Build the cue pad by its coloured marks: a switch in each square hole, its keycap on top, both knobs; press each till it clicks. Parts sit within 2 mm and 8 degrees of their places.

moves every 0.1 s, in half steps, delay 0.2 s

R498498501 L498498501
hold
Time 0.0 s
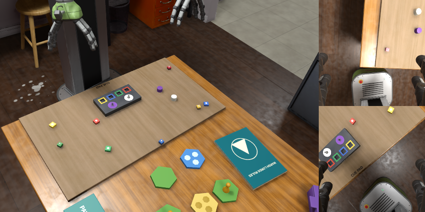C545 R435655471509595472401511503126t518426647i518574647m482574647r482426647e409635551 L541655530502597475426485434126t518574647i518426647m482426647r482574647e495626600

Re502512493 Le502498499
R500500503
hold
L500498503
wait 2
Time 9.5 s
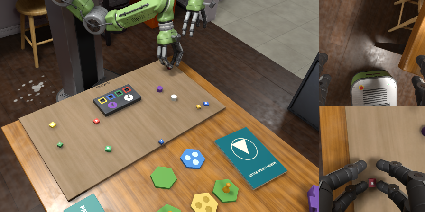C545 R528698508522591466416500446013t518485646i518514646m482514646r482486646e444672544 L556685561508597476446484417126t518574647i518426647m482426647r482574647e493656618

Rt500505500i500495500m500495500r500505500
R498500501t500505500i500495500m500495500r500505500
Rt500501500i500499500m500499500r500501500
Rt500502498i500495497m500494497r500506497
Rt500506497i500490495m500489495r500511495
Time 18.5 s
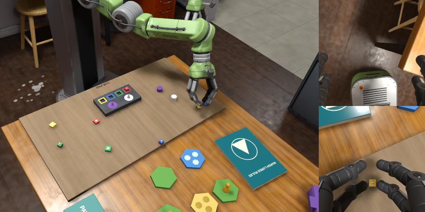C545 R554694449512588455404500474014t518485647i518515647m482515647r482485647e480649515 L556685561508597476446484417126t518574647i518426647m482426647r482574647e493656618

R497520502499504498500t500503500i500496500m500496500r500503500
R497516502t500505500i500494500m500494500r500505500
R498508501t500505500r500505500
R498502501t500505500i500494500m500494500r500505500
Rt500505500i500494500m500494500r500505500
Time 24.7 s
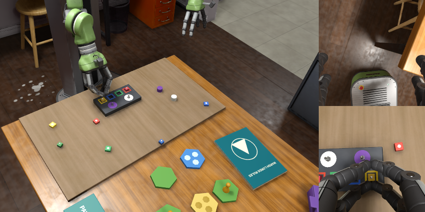C545 R461691451528588463420500439000t518493646i518506646m482505647r482493646e424671540 L556685561509597476446484417126t518574647i518426647m482426647r482574647e493656617

R492492493500506500500t500499499i500500499m500499499r500502499
R487488480500514500500t500493500i500507501m500505500r500496500
R477488460500524500500t500490500i500511501m500509500r500492500
R468490441500534500500m500509500
R457492422500546500500t500497500i500505500
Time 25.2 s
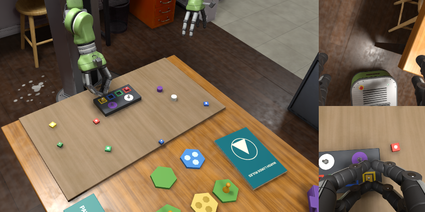C545 R460689449527588462418500443001t518491646i518507646m482507646r482492646e425671538 L556685561509597476446484417126t518574647i518426647m482426647r482574647e493656617

R449492408500556500500
R447496402500560500500m500501500
R446498401500562500500
R444502402498562501500
R445504404498560501500t500501500i500499500
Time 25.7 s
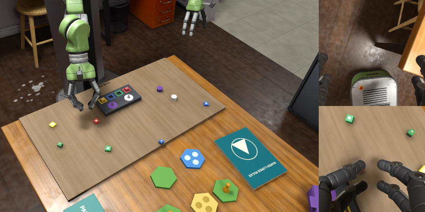C545 R449688428509589455402501481017t518483646i518516647m482515646r482485647e428668523 L556685561509597476446484417126t518574647i518426647m482426647r482574647e493656618

R450508413498554501500
R456510425498548501500t500501501
R466514441498540501500
R474514455498530501500
R484514475498518501500
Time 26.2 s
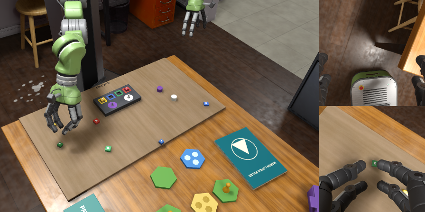C545 R435690405486589457405500531015t518484646i518515647m482515646r482485647e430662503 L556685561509597476446485417126t518574647i518426647m482426647r482574647e493656618

R492512489500510500500
R497508500
hold
R500500503
hold
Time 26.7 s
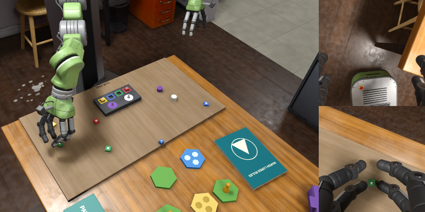C545 R431694398479589460411500546015t518485647i518515647m482515646r482485647e431659496 L556685561509597476446485417126t518574647i518426647m482426647r482574647e493656618

R500500503
R500508503
R502516503
R502518503
R500518503t500504500i500497500m500498500r500503500
R500512503t500506500i500495500m500495500r500505500
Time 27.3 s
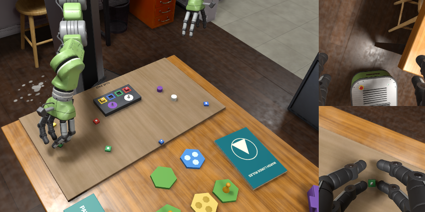C545 R431696398479589460411500546015t518485647i518515647m482515646r482485647e431659496 L556685561509597476446485417126t518574647i518426647m482426647r482574647e493656618

R500508503t500506500i500495500
Rt500506500i500495500m500495500r500505500
Rt500506500i500495500m500495500r500505500
Ri500495500m500495500r500505500
Ri500495500m500495500r500505500
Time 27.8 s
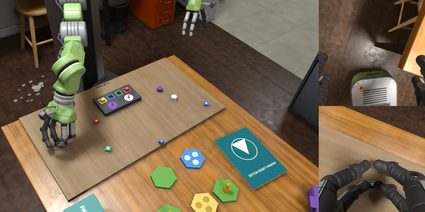C545 R431699398479589460411500546003t518492647i518510647m482511646r482489647e431661497 L556685561509597476446485417126t518574647i518426647m482426647r482574647e493656618

Rt500504498i500496498m500497498r500504498
R500498503t500505497i500494497m500495497r500505497
R502488506500498500500
R508474514498494501500t500504498
R521462532497484500500
R536460551499472498500
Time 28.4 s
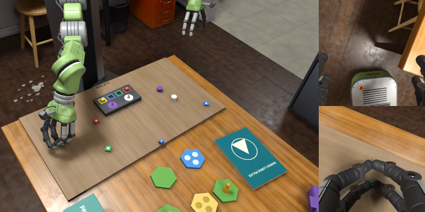C545 R431699398480589460411500545000t518495647i518507647m482509647r482492647e431660497 L556685561509597476446485417126t518574647i518426647m482426647r482574647e493656618

R551464574500462500500
R564468592501452502500i500495498
R572476603500448500500t500503499e499528576
R574482605502446499500i500496498e498528574
R574490605502446499500t500503498
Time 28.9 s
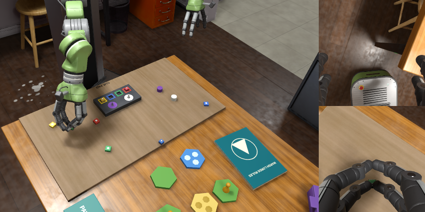C545 R442690412491589455402500520000t518495647i518507647m482508647r482492647e431664510 L556685561509597476446485417126t518574647i518426647m482426647r482574647e493656618

R574494605503444500500
R573500608503444500500
R572502606502446499500i500496498
R568508597502450499500
R558512584502456499500
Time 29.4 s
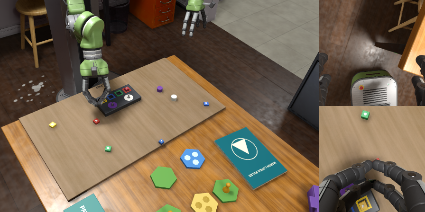C545 R461688439512589456404499472000t518495646i518508647m482508647r482492647e429670529 L556685561509597476446485417126t518574647i518426647m482426647r482574647e493656617

R546516568502464499500
R534518552502474499500
R521518532502484499500
R509514516502492499500
R502508506t500502499
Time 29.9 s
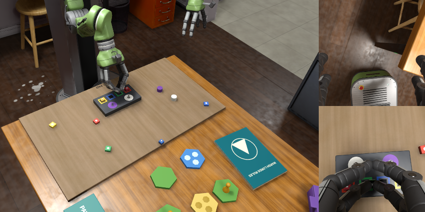C545 R476691459527589463419500441000t518495646i518508646m482508647r482492647e426672541 L556685561508597476446485417126t518574647i518426647m482426647r482574647e493656617

R500502503500498500500
hold
hold
R500502500500502500500
R500504500500504500500
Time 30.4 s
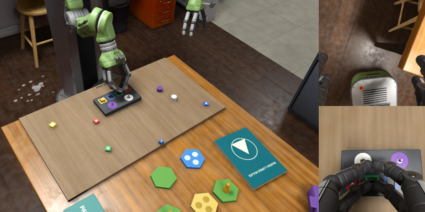C545 R477693461528589465422500438000t518495646i518507646m482508647r482492647e425673542 L556685561509597476446485417126t518574647i518426647m482426647r482574647e493656617

R500506500
R498508501
R500508503
R500506503
R498502501
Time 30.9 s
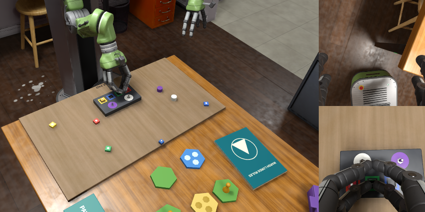C545 R477694461527589464421500439000t518495646i518507646m482508647r482492647e425673542 L556685561509597476446485417126t518574647i518426647m482426647r482574647e493656617

Rr500505498
Ri500497498
hold
R498502501
R500510500
R500516500
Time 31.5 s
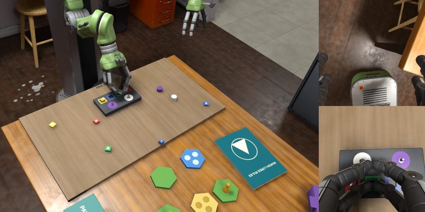C545 R477695461528589464421500439000t518495646i518508646m482509647r482492646e425674543 L556685561508597476446484417126t518574647i518426647m482426647r482574647e493656617

R500524500
R500530500
R502534499
R502538499
hold
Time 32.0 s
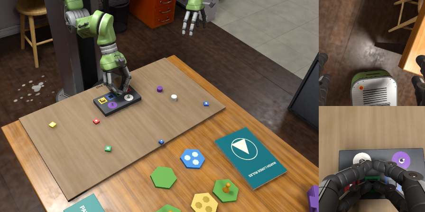C545 R477696461528589463421499439000t518495646i518508646m482509646r482492646e425674543 L555685562509597476446484417126t518574647i518426647m482426647r482574647e493656617

R499534498
R498516501
R497496502
R497488502
R497482502
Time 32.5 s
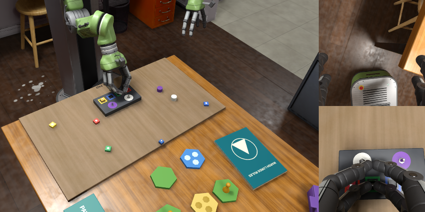C545 R477696461527589464421499439000t518495646i518508646m482510646r482492645e425674542 L556685562509597476446484417126t518574647i518426647m482426647r482574647e493656617

R493474510
R488472517
R490482513
hold
hold
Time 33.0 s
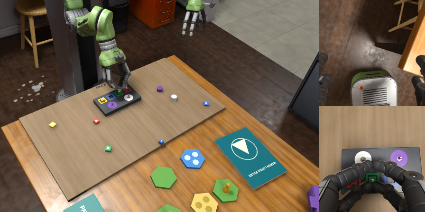C545 R476692462528589464421500439000t518495646i518508646m482507646r482494646e425673543 L556685561509597476446485417126t518574647i518426647m482426647r482574647e493656617

hold
hold
hold
R507490492t500501499i500497499m500497499r500503499
R516484478499498498500t500496500i500502500m500502500r500498500
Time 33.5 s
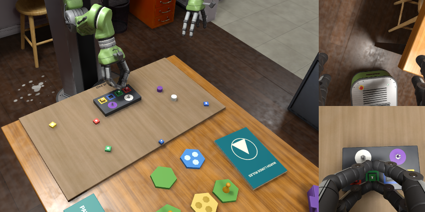C545 R476691463527589464421500439000t518495646i518508646m482507646r482494646e425673543 L556685561508597476446485417126t518574647i518426647m482426647r482574647e493656617

R532484459t500491501i500507501m500506501r500493501
R544486439500496500500t500490501i500509501m500508501r500492501
R563488418500494500500t500493500i500506501
R574490402499492498500
R579494396498492497500m500501500
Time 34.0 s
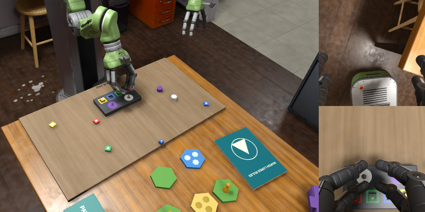C545 R483688452528589465422500437013t518485647i518514647m482513647r482487647e430671534 L556685561509597476446485417126t518574647i518426647m482426647r482574647e493656617

R580498393496492498500
R578502394496494498500t500501500
R578504397496494498500i500499500
R572508406498494497500
R563510418498494497500
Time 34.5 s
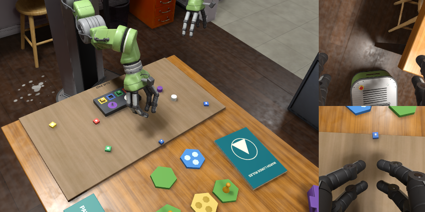C545 R504688425531589467426500432015t518484646i518516647m482515647r482485647e446662509 L556685561509597476446485417126t518574647i518426647m482426647r482574647e493656618

R549514436
R537516452496496498500
R522516473
R510514487
hold
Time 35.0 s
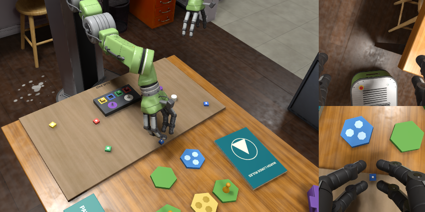C545 R518692407533589468430500429014t518485646i518515647m482515647r482485647e456649493 L556685561509597476446485417126t518574647i518426647m482426647r482574647e493656618

hold
hold
hold
R500508503
R500518503
R498524504
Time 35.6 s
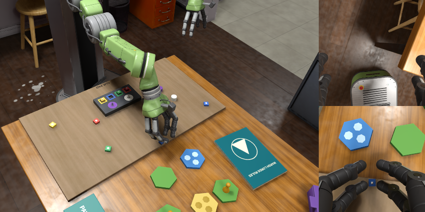C545 R519693406534588467430500429014t518485646i518515647m482515647r482485647e457648492 L556685561509597476446485417126t518574647i518426647m482426647r482574647e493656618

R498520501t500502501i500497500m500497500r500504500
R498514504t500504501i500495500m500495500r500506500
R500506503t500505500i500494500m500495500
R500502503t500506500i500494500m500494500r500506500
Rt500506500i500494500m500494500r500506500
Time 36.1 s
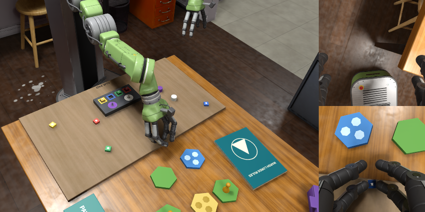C545 R519699406534588467430500429010t518487647i518512647m482513647r482488647e457650492 L556685561509597476446485417126t518574647i518426647m482426647r482574647e493656618

Rt500506500i500495500m500494500
Rt500503499i500495498m500495498r500506498
Rt500506497i500491495m500490495r500510495
Rt500503498i500495497m500494497r500507497
Rr500506497
Rt500502498
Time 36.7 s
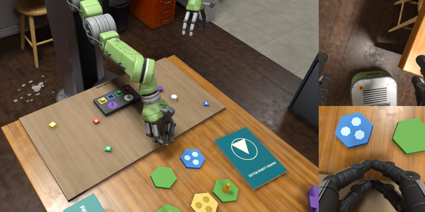C545 R519699406534588467430500429000t518494647i518506647m482509648r482493648e457650492 L556685561509597476446485417126t518574647i518426647m482426647r482574647e493656618

Ri500495498
hold
Rm500494497
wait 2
R495490506
R490476513i500496498
R476464525500502500500
R460460540500504500500
R442464559500504500500
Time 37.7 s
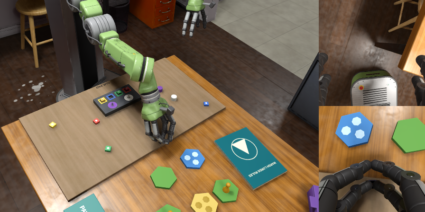C545 R518697407534588467430500429000t518493646i518506646m482509647r482493647e456651493 L556685561508597476446485417126t518574647i518426647m482426647r482574647e493656618

R430468573500506500500t500502499
R421478582501506502500
R420484583501506502500i500497498
R420490583501506502500
R418494584503506500500
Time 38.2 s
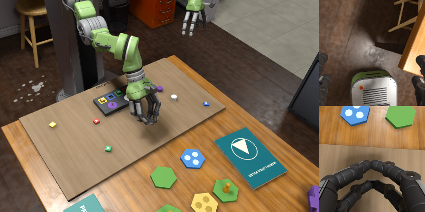C545 R503689422532588465427500432000t518493646i518505646m482509647r482493647e446661506 L556685561508597476446485417126t518574647i518426647m482426647r482574647e493656618

R418500584503506500500
R420504583501506502500
R426508575501506502500
R436512565501506502500
R451516552
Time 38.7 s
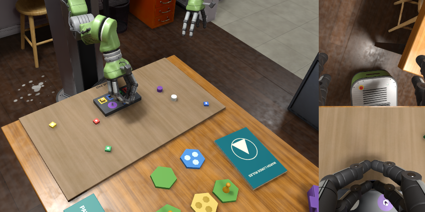C545 R482688443531588463423500436000t518493646i518506646m482509647r482493647e433669526 L556685561508597476446485417126t518574647i518426647m482426647r482574647e493656617

R462518539501504502500
R475518524
R487516512
Ri500496499
hold
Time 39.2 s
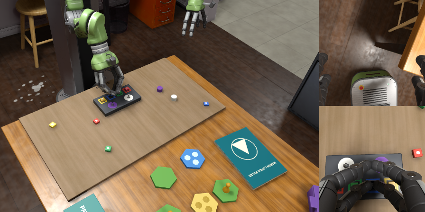C545 R471692455529588462421500439000t518493646i518506646m482509647r482493647e425673541 L556685561508597476446485417126t518574647i518426647m482426647r482574647e493656617

hold
R497502502
R497504502
R497506502
R498506501
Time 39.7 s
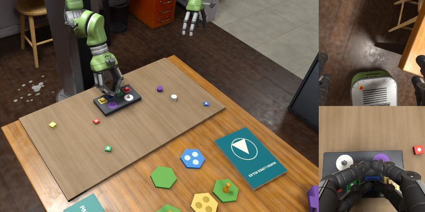C545 R470693455529588463421500439000t518493646i518506646m482509647r482493647e425673541 L556685561509597476446485417126t518574647i518426647m482426647r482574647e493656617

R500508503
R500506503
R498504501
hold
hold
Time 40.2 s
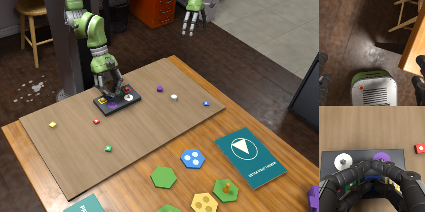C545 R470695455529588463421500439000t518493646i518506646m482509647r482492647e424674542 L556685561509597476446485417126t518574647i518426647m482426647r482574647e493656617

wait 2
R500510500
R500518500
R500524500
R500530500
R502536499503500500500
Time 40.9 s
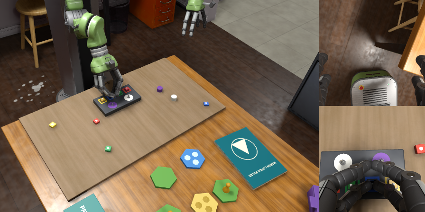C545 R470695455529588462421500439000t518493646i518506646m482509647r482492647e424674542 L556685562509597476446484417126t518574647i518426647m482426647r482574647e493656617

R500538497
hold
R499534498
R498516501
R497496502
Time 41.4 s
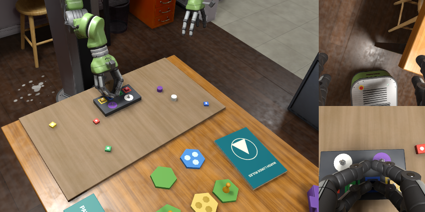C545 R470696455529588462421499439000t518493646i518506646m482510646r482492646e425674542 L555685562509597476446484417126t518574647i518426647m482426647r482574647e493656617

R497488502
R497482502
R493474510
R488472517
R490482513
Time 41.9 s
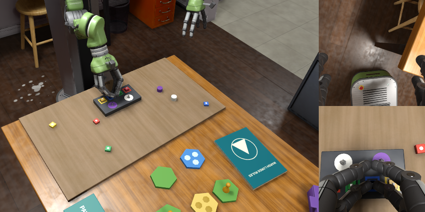C545 R470694455529589463421500439000t518493646i518506646m482507646r482494647e425673541 L556686561508597477446485417126t518574647i518426647m482426647r482574647e493656617

hold
hold
hold
R497494492i500497498
R493490480500498500500t500499499i500500499m500499499r500501498
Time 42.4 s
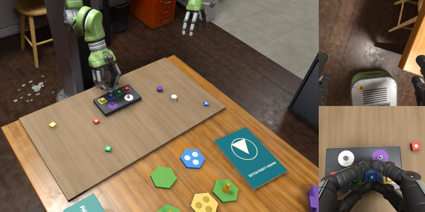C545 R468691457529588463421500439000t518493646i518506646m482507646r482494647e424672543 L556685561508597476446485417126t518574647i518426647m482426647r482574647e493656617

R488490461501494502500t500494500i500507500m500505500r500494500
R485494444501492502500t500491500i500511501m500509500r500490500
R481498424501492502500t500492501m500509501r500491501
R477502412502492503500
R476504415502490503500t500499500i500502500
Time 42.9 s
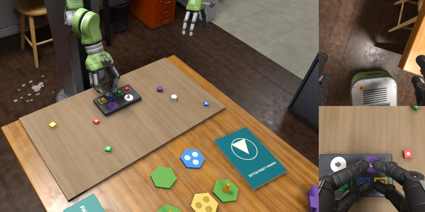C545 R467689449529589465423500436008t518487646i518511646m482511646r482490646e426671535 L556685561509597476446484417126t518574647i518426647m482426647r482574647e493656617

R478508427501492502500m500501500
R482514443500494500500r500499500
R487516460500496500500
R493514478
R496512491498498501500
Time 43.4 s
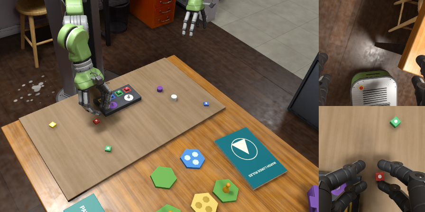C545 R461692429530590469428501431017t518483646i518516646m482517647r482484647e428666518 L556685561509597476446485417126t518574647i518426647m482426647r482574647e493656617

R499506498
hold
hold
hold
R500508503500502500500
R501518504
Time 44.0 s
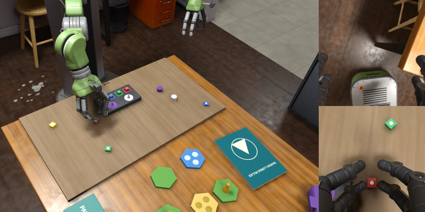C545 R461694426530590470429500429017t518483646i518516646m482517647r482484647e428666515 L556685561509597476446485417126t518574647i518426647m482426647r482574647e493656617

R499522506
R498518504t500502500i500498500m500497500r500503500
R498514501t500504500i500495500m500495500r500505500
R498508501m500495500r500505500
R500502503t500504501i500495500m500495500r500506500
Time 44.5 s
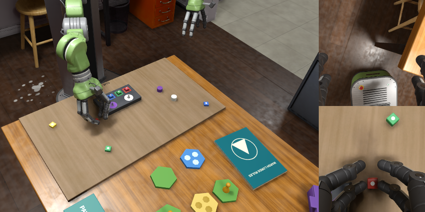C545 R461699426530590470429500430016t518484646i518516646m482516647r482484647e428668517 L556685561509597476446485417126t518574647i518426647m482426647r482574647e493656617

R500500503t500504501i500495500m500495500r500506500
Rt500505500i500495500m500494500r500506500
Rt500506500i500495500m500499500r500501500
Rt500502499i500499499m500497498r500504498
Rt500503498i500495497m500491496r500509496
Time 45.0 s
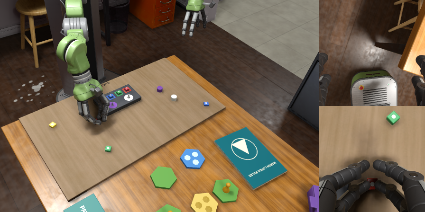C545 R461700426530590469429500430002t518491647i518509647m482511648r482490648e428668517 L556685561509597476446485417126t518574647i518426647m482426647r482574647e493656617

Rt500506496i500490495m500486494r500514494
Rt500508496i500488495m500483493r500516493
Rt500501499i500497499m500492497r500508497
Rt500501500i500498499
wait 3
R501488504
R504474509
R514456525500502500500
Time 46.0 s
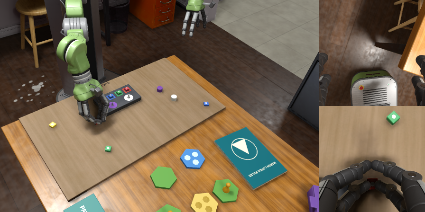C545 R461700426530590469429500430000t518493646i518506646m482512647r482490647e428668517 L556685561509597476446485417126t518574647i518426647m482426647r482574647e493656617

R524450545500504500500
R541452572500506500500
R554460592500506500500
R560472603500506500500
R561484604500506500500
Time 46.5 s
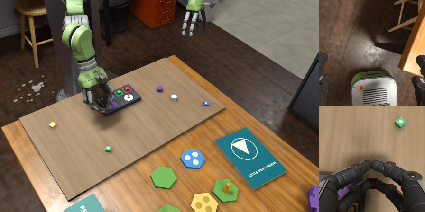C545 R466690435529590469427500432000t518493646i518506646m482511647r482490647e429667521 L556685561509597476446485417126t518574647i518426647m482426647r482574647e493656617

R556498595502506499500
R550506583502506499500
R538512567502506499500
R528516551
R517516532
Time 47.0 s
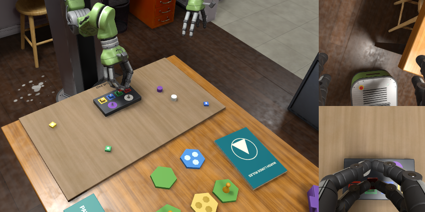C545 R480687459527590466423500436000t518493646i518506646m482511647r482490647e429670537 L556685561509597476446485417126t518574647i518426647m482426647r482574647e493656617

R508514517
R502508506500500500500
hold
hold
hold
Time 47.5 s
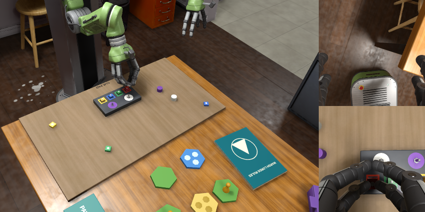C545 R485691466527590466422500438000t518493646i518506646m482511647r482490647e427672541 L556685561509597476446485417126t518574647i518426647m482426647r482574647e493656617

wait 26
R498502501
R497504500500502500500
R497506500
R498506501
R498506501
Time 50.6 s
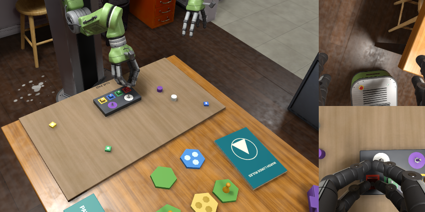C545 R484692466526590466421500438000t518493646i518506646m482511647r482490647e427672541 L556685561509597476446485417126t518574647i518426647m482426647r482574647e493656617

R498504501
R498502501
hold
hold
R500510500
R500518500
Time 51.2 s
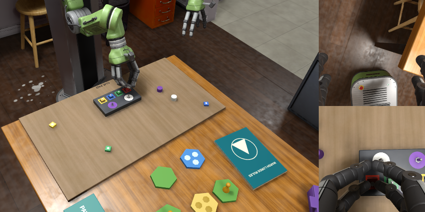C545 R484693466526590466421500438000t518493646i518506646m482511647r482490647e427672542 L556685561509597476446484417126t518574647i518426647m482426647r482574647e493656617

R500526500
R500532500 L500500500
R500536500
R500540497
hold
